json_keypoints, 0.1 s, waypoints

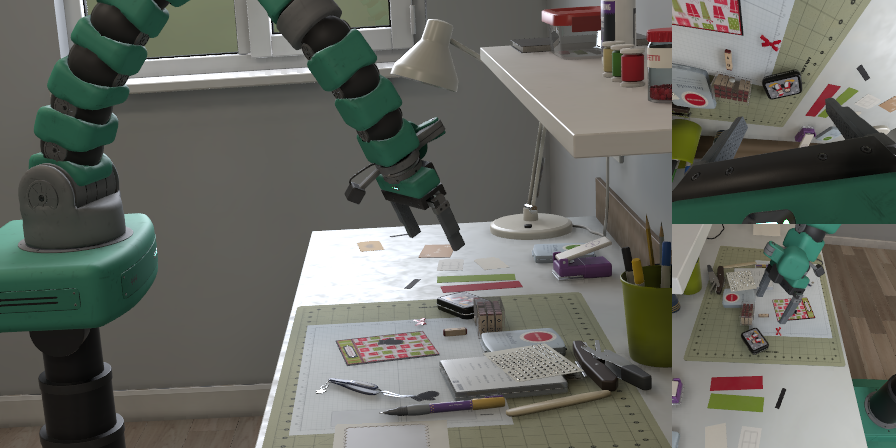R 616 -37 140, 36 22 -91, -54 84 0, 110. Camera 562 -1770 572, -6 97 -23, 100 4 -7
{"arm": {"points": [573.3, -63.5, 249.2, 651.1, -91.3, 140.6, 580.9, 18.1, 140.1]}}

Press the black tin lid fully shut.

{"done": true}
